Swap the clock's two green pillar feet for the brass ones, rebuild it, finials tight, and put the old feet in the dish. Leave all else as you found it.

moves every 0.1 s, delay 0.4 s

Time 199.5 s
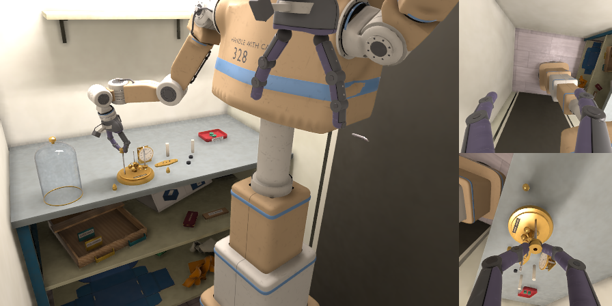C525 R404639557515596525415500553017t500483646i500516646e458576544 L527532368500600500435500576126t500575646i500426647e582461371

R501528500
R501531500
R501531500
R501528499
R502525500
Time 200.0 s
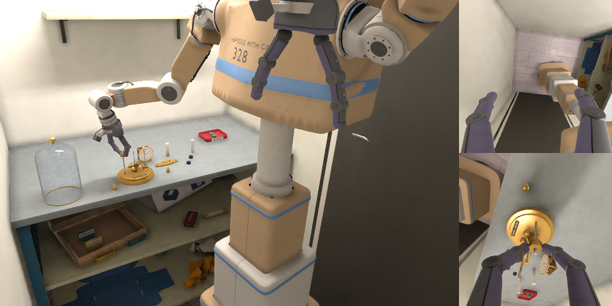C525 R404647556516596525415500553017t500483646i500516646e457574547 L528532368500600500436500576126t500575646i500426647e582462371

R501517500
R501509500
R502503500
hold
hold
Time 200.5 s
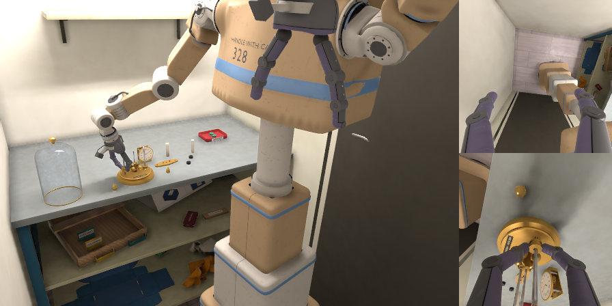C525 R404663557516596525415500553017t500483646i500516646e450570546 L527532368500600500436500576126t500575646i500426647e582462371

hold
Rt500508497i500488496
Rt500499500i500499500
Rt500498500i500502500
Rt500496500i500504500
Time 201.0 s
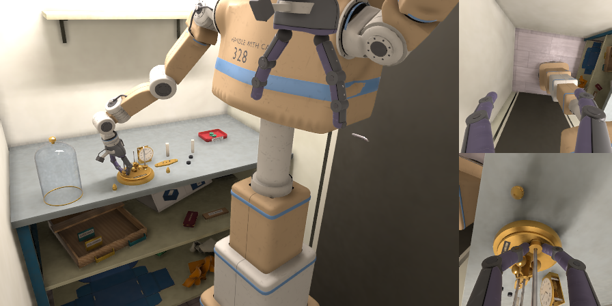C525 R404664557515596525415500553018t500483646i500517646e450570546 L528532368500600500436500576126t500575646i500426647e582461371

Rt500495500i500505500
Rt500495500i500506500
Rt500496500
Rt500497500i500505500
R501494500
R501485499t500500499i500499500
R501470499t500507498i500489497e510504508
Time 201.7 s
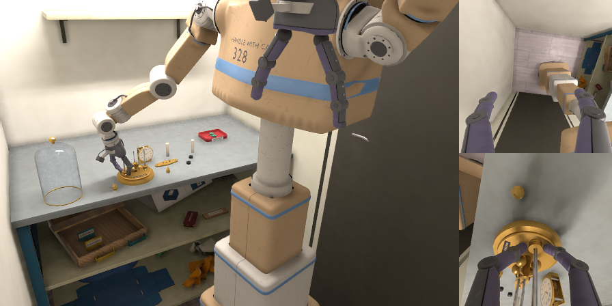C525 R404664557515596525415500553028t500477646i500522646e450570546 L528532368500600500436500576126t500575646i500426647e582461371

R501455499t500514496i500480494e512507505
R501444501t500501501i500498500e511509494
R502442503t500495502i500508503e507510480
R507446508499501500500e505509473
R516456516498502500500e507509474
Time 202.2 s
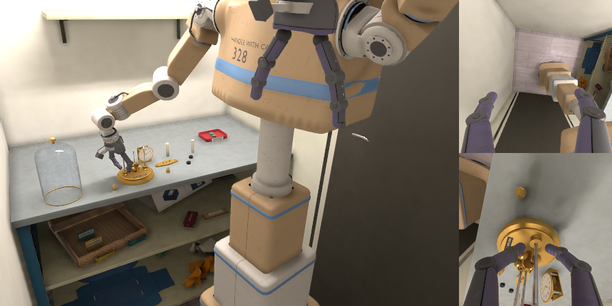C525 R404656556515596525415500553023t500479644i500519645e455573549 L527532368500600500436500576126t500575646i500426647e582461371

R527472526498504500500
R537490534497506501500
R540504538497506502500
R542511541496506502500
R540513540496506503500
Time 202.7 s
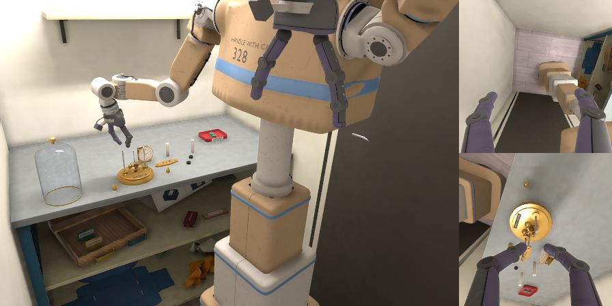C525 R408631561514597522416500554029t500477646i500522646e461578538 L527532368500600500436500576126t500575646i500426647e582461371

R540514540497506503500
R540513539497506503500
R540513539497506503500
R540513539497506504500
R540513539497506504500
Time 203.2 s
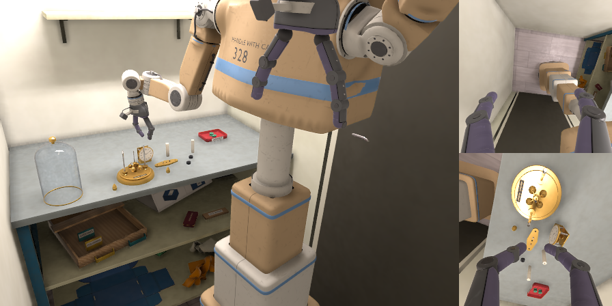C525 R427635582512598513423500563029t500477646i500523647e473582543 L528532368500600500435500576126t500575646i500426647e582462371

R540513539497506504500
R540513539498506503500
R540513539498506503500
R539513538498506504500
R535511533498505504500
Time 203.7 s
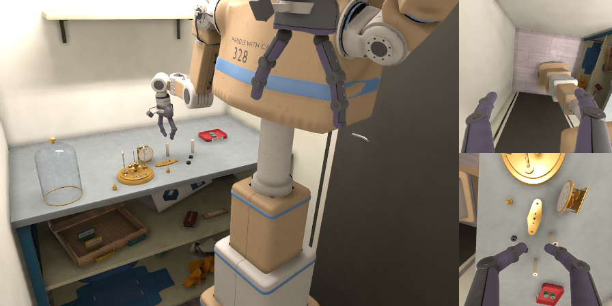C525 R446643603507600506430501571029t500477646i500523647e483581554 L528532368500600500435500576126t500575646i500426647e582462371

R527507525499504503500
R516504515
R507501506500501500500
hold
hold
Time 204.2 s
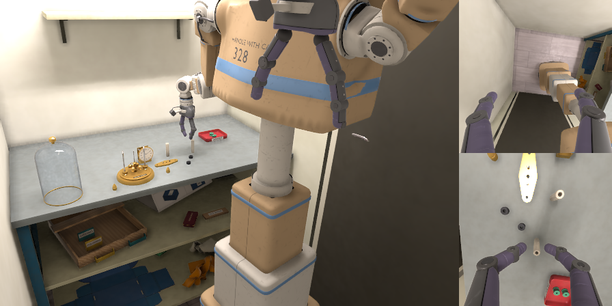C525 R464650623501600500437501578029t500477646i500523647e492574570 L528532368500600500435500576126t500575646i500426647e581462371

hold
hold
hold
R500499499
hold
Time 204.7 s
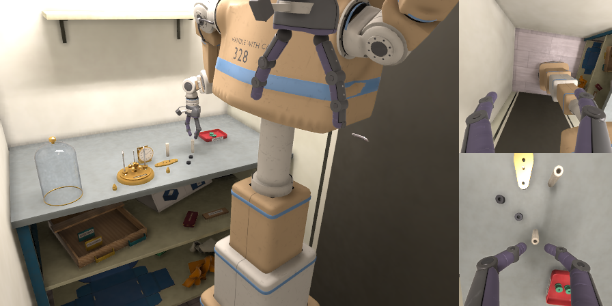C525 R467651625501600500438500579029t500477646i500523647e493573572 L528532368500600500436500576126t500575646i500426647e581462371

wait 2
R501507499500500501500t500502500i500496499
R500515499t500507498i500489497
R500522499t500503500i500495499
R501524500t500499501i500502501
R501519500
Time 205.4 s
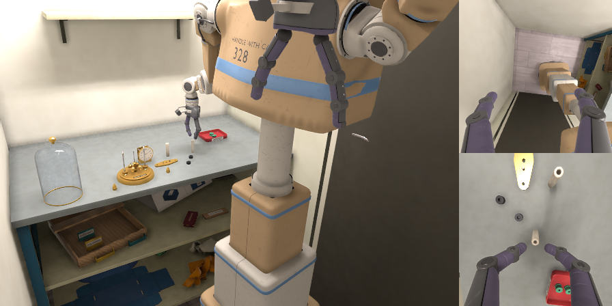C525 R466651625500600500438500579029t500477646i500523647e493573572 L528532368500600500436500576126t500575646i500426647e582462371

R501511500
R501504500
hold
hold
Rt500505500i500495500
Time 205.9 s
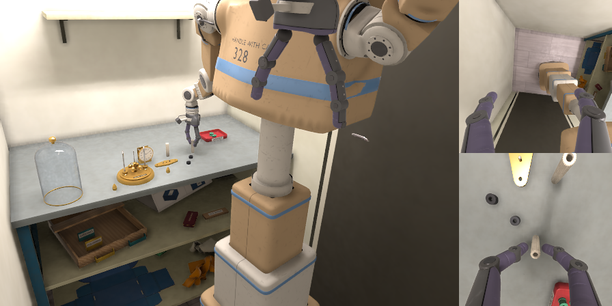C525 R466662625500600499438500579024t500479646i500520646e491571575 L528532368500600500435500576126t500575646i500426647e582462371

hold
Rt500505500i500495500
Rt500505500i500495500
Rt500505500i500495500
Rt500501500i500498500
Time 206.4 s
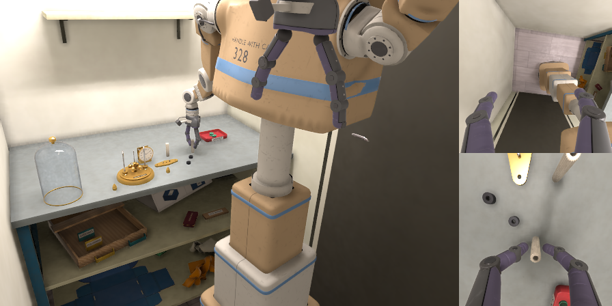C525 R466663625500600500438500579018t500483646i500517647e491571575 L528532368500600500436500576126t500575646i500426647e582462371

Rt500506497i500491496
Rt500512495i500482492
R501497500t500516492i500476488
R500490500i500477489
R498481498t500516493i500477489
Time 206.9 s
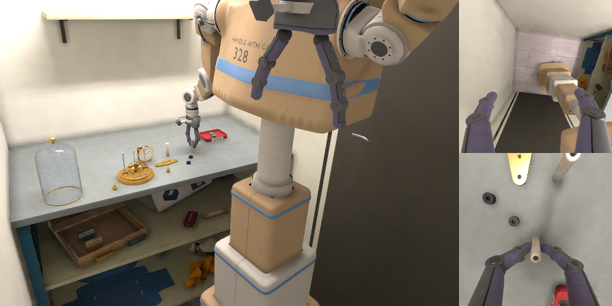C525 R466662625500600500438500579012t500486646i500514647e491571574 L528532368500600500436500576126t500575646i500426647e582462371

R490471490
R482466480
R474468472
R468472467
R465478464
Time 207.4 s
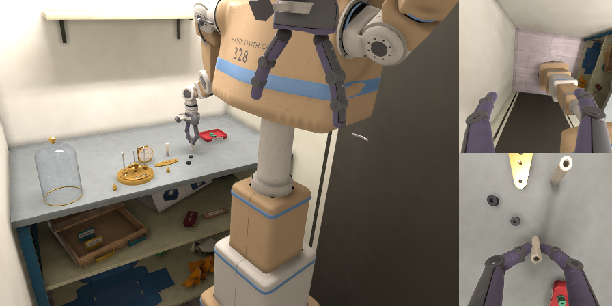C525 R464656623500600500438500579009t500488646i500513646e493574571 L528532368500600500435500576126t500575646i500426647e582462371

R464480463
R465481464
R464481464
R464481463e471499472
R464481463e473497474
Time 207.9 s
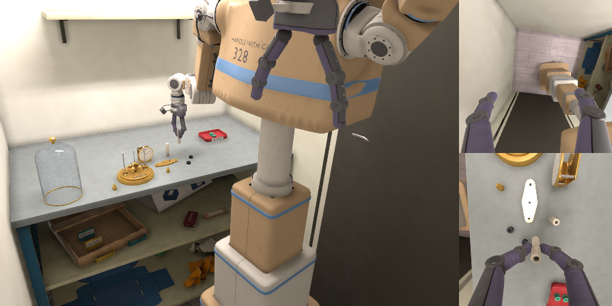C525 R449643606500600501438499579009t500488646i500513646e480581553 L527532368500600500436500576126t500575646i500426647e581462371

R465481464e477496476
R465482464e481496478
R464481463
R465481465
R465482464
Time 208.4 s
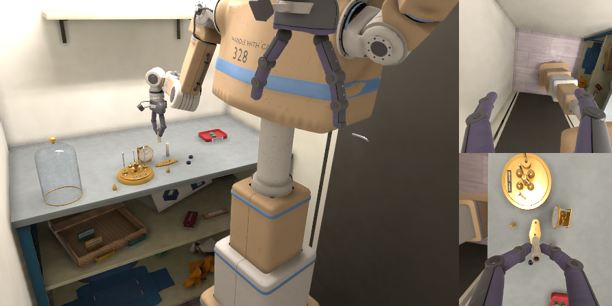C525 R431633586500600500439500579009t500488646i500513646e467581538 L527532368500600500436500576126t500575646i500426647e582461371

R465484463e493497490
R467492466
R471501470
R481509480
R492513491
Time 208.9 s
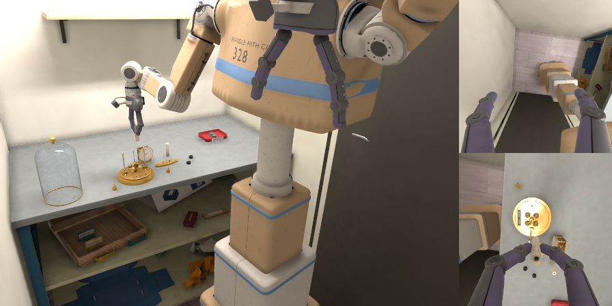C525 R413625566500600500439500579009t500488646i500513646e461578529 L527532368500600500436500576126t500575646i500426647e582461371

R499510498
hold
hold
hold
R501499500
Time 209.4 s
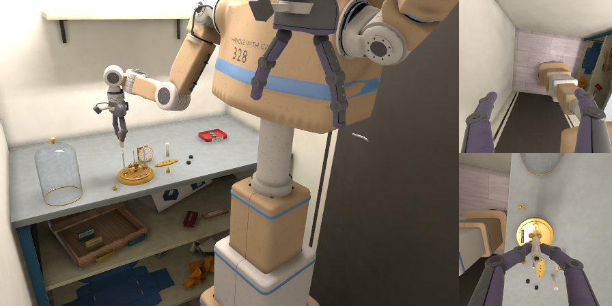C525 R404629557500600500439500579009t500488646i500513646e461579531 L528532368500600500436500576126t500575646i500426647e582461371

hold
R501500500
R501502500
R501504500
R501505500
R501504500
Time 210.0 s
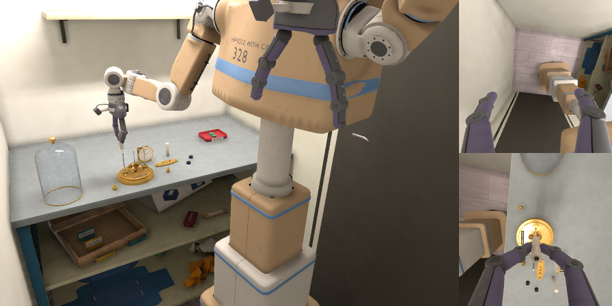C525 R404629557500600500439500579009t500488646i500513646e461579531 L528532368500600500436500576126t500575646i500426647e582461371

R501503500
R501502500
hold
hold
hold
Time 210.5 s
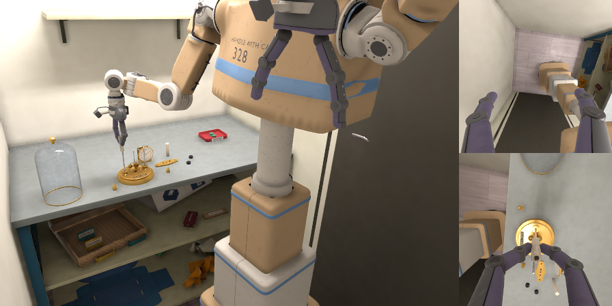C525 R404632557500600500438500579009t500488646i500513646e462579533 L528532368500600500436500576126t500575646i500426647e582461371

hold
R502507500
R501516499
R501525500
R501532500
R501534500
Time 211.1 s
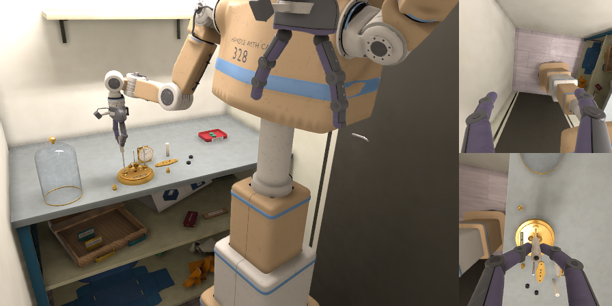C525 R404634556500600500439500579009t500488646i500513646e463579534 L528532368500600500436500576126t500575646i500426647e582461371

R501531499
R501522499
R501512500
R501505500
hold
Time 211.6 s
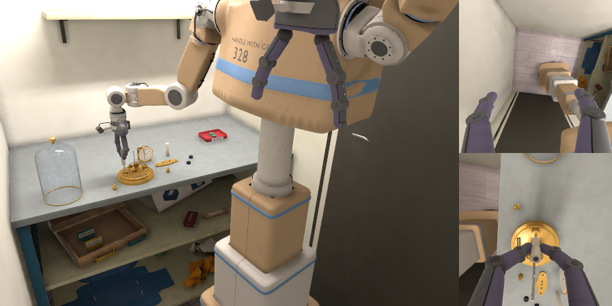C525 R404650556501600500439500579009t500488646i500513646e466579544 L528532368500600500435500576126t500575646i500426647e582461371

hold
hold
Rt500508497i500487495
Rt500500499i500499500
Rt500498500i500502500
Rt500496500i500504500
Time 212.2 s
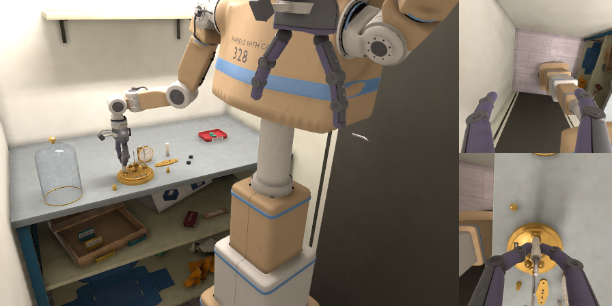C525 R404653557500600500438500579010t500487646i500513646e466579546 L528532368500600500436500576126t500575646i500426647e582461371

Rt500490500i500509500
Ri500509500
Ri500506500
hold
R501493500
R501484500
R501471499
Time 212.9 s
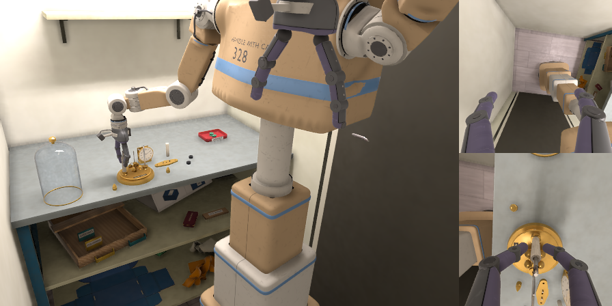C525 R404653556500600500438500579029t500477646i500522647e466579546 L527532368500600500436500576126t500575646i500426647e582461371

R501456499
R505451504
R513456511
R525470519e492499479
R536489527e501502489
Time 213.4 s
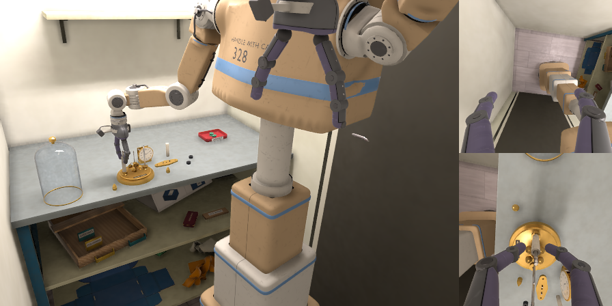C525 R404645556499600500438500579031t500476646i500524647e466580540 L527532368500600500436500576126t500575646i500426647e582461371

R542506532e511505500
R543515534
R542519534
R541520532
R541520532
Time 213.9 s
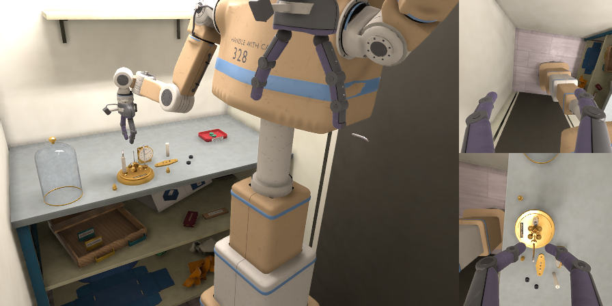C525 R415631565499600499439500579031t500476646i500524647e466581531 L528532368500600500436500576126t500575646i500426647e582462371

R541520533
R541519533
R541519532
R542520533e531498529
R542521533
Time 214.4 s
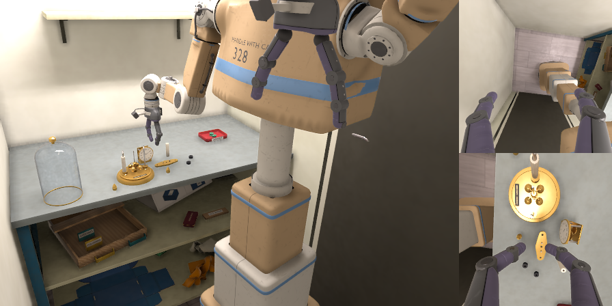C525 R435642584500600499438500579032t500476646i500524647e477584539 L528532368500600500435500576126t500575646i500426647e582462371

R540523531
R538526530
R531526524
R520522514
R511515507
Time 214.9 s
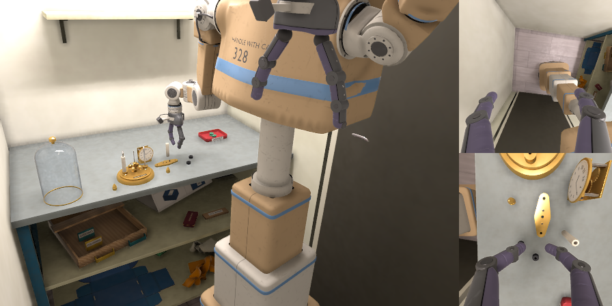C525 R455653601500600499438501579032t500476646i500524647e492582555 L528532368500600500435500576126t500575646i500426647e582462371

R503506502
hold
hold
R501499500
R501503500
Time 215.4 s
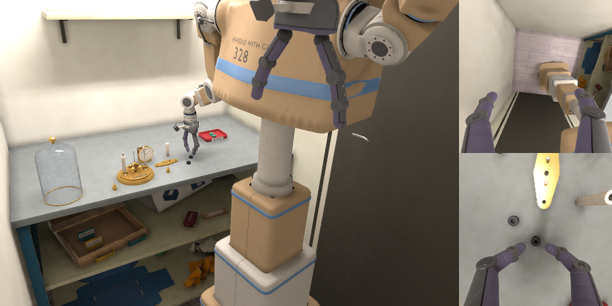C525 R466664611500600499438500579032t500476646i500524647e498578563 L528532368500600500435500576126t500575646i500426647e581462371

R501509500
R500512500
R501510500
R501506499
R501502500
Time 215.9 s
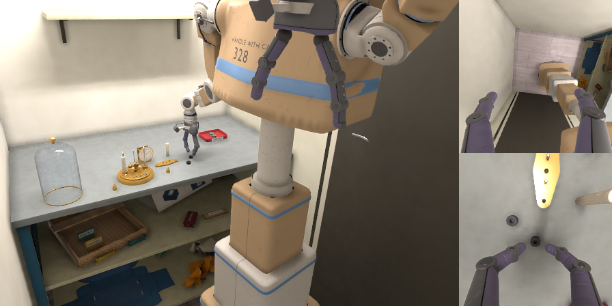C525 R466666610500600500438500579032t500476646i500524647e497578564 L528532368500600500436500576126t500575646i500426647e581462371

hold
hold
hold
Rt500505500i500496500
hold
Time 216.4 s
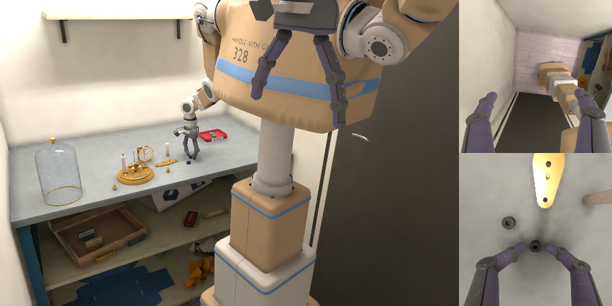C525 R466670610500600500438500579031t500476646i500523646e496577565 L528532368500600500435500576126t500575646i500426647e582462371

Rt500505500i500495500
Rt500505500i500495500
Rt500504500
Rt500505500i500496500
Rt500501500i500499500
Rt500504498i500492497
Rt500509496i500485494
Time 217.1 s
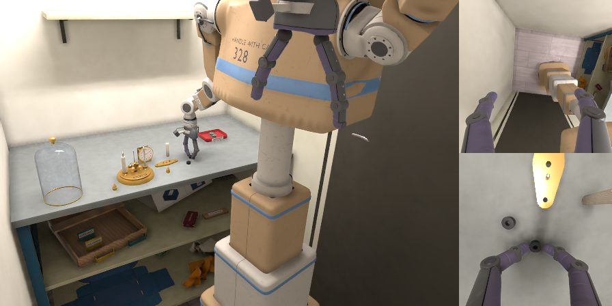C525 R466670610500600500438500579019t500483646i500518646e496577565 L528532368500600500435500576126t500575646i500426647e582462371

Rt500512495i500481492
R500494500
R500485500t500512495
R498472498
R495457496
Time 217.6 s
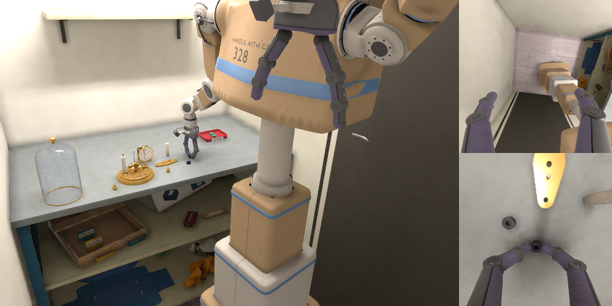C525 R466670610500600500438500579015t500485645i500516646e496577565 L528532368500600500436500576126t500575646i500426647e582462371

R489449492
R482450486
R473460479e447509466
R466472472
R460481466
